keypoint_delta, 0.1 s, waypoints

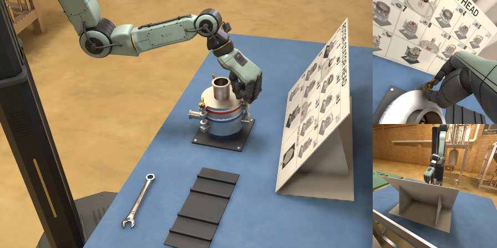R 88 945 1313, -10 99 3, 85 10 -52, 6, tips 22 40 148, 21 78 150, 8 53 90, -13 48 80. Base. Camera 1110, -6 62 78, 100 9 0

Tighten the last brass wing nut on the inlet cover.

R507474508507500498500499503t510500499i500501500m500500500r500500500 B500500500
